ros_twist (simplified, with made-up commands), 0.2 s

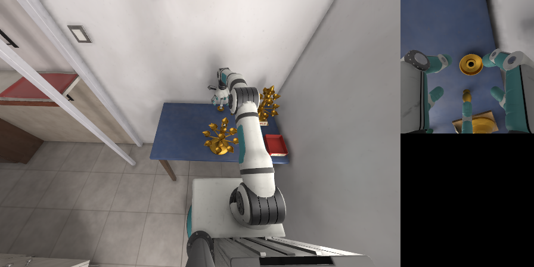R 797 11 98, 4 -6 -100, 22 -97 7, 84, tips 0 -50 146, 47 -16 146, 30 41 147, -29 40 146, -48 -16 146. Base. Camera 15 186 845, 55 -1 -84, -1 -100 0

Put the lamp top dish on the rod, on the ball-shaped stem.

twist: {linear: {x: 0.044, y: -0.019, z: -0.118}, angular: {x: -0.04, y: 0.05, z: 0.09}}
gripper: {position: 0.085}
thumb: {thumb_x: 0.000, thumb_y: 0.000, thumb_z: 0.000}
index: {index_x: 0.000, index_y: 0.000, index_z: 0.000}
middle: {middle_x: 0.000, middle_y: 0.000, middle_z: 0.000}
ring: {ring_x: 0.000, ring_y: 0.000, ring_z: 0.000}
little: {little_x: 0.000, little_y: 0.000, little_z: 0.000}
cmd_vel: {linear: {x: 0.000, y: 0.000}, angular: {z: 0.00}}
